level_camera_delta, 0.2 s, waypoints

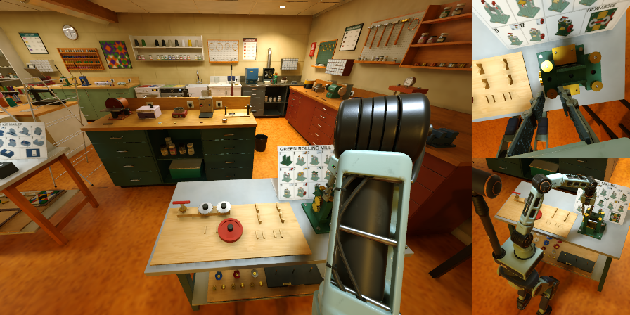R 399 486 472, -1 100 1, 99 1 15, 35. Base. Camera 677, 0 54 84, 100 0 0

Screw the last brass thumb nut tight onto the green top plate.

R501499499501401500500 B499500500
